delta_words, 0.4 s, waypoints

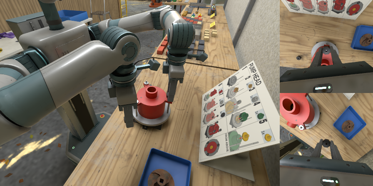R -47 384 297, 0 100 0, 18 0 -98, 32. L 123 417 448, 0 100 0, -10 0 -99, 33. Base. Camera 586, -2 67 75, 100 2 0

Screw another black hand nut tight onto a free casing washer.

R right 0 close 32 L right 0 ccw 5 open 15 B500500500
